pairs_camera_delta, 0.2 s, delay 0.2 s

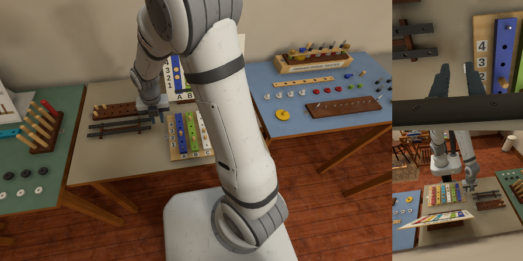R -153 -42 761, 0 55 84, 99 -13 8, 24. Base. Camera 675, 0 -55 -83

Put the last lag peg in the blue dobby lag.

position x=-94 y=-33 z=+23 rotation rx=+0.0 ry=-0.4 rz=+0.2 | base forward=+0 left=+0 turn_left=+0.0
